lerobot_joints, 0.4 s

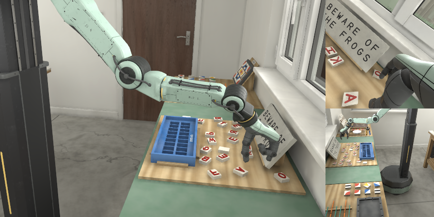R joints 2 38 51 22 -57 -31, 798 55 105, -2 6 -100, 92 39 1, 41, tips 19 15 149, 20 98 150, 8 52 90, -13 48 80. Torso joints 741. Base. Camera 721 -967 614, -24 91 -33, 96 27 3
{"j1.pos": 2.3, "j2.pos": 37.6, "j3.pos": 51.1, "j4.pos": 21.5, "j5.pos": -57.1, "j6.pos": -30.9, "grip.pos": 36, "thumb_x.pos": 19.0, "thumb_y.pos": 14.5, "thumb_z.pos": 148.8, "index_x.pos": 19.8, "index_y.pos": 97.6, "index_z.pos": 150.0, "middle_x.pos": 7.7, "middle_y.pos": 52.4, "middle_z.pos": 90.1, "ring_x.pos": -13.2, "ring_y.pos": 48.3, "ring_z.pos": 80.4, "t1.pos": 741.2, "forward.pos": 0.0, "left.pos": 0.0, "turn_left.pos": 0.0}

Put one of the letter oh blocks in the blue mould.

{"j1.pos": 2.1, "j2.pos": 45.8, "j3.pos": 33.2, "j4.pos": 26.1, "j5.pos": -48.4, "j6.pos": -38.3, "grip.pos": 36, "thumb_x.pos": 19.0, "thumb_y.pos": 14.3, "thumb_z.pos": 148.8, "index_x.pos": 19.9, "index_y.pos": 96.9, "index_z.pos": 150.0, "middle_x.pos": 7.6, "middle_y.pos": 52.3, "middle_z.pos": 89.7, "ring_x.pos": -13.2, "ring_y.pos": 48.4, "ring_z.pos": 80.0, "t1.pos": 741.2, "forward.pos": 0.0, "left.pos": 0.0, "turn_left.pos": 0.0}
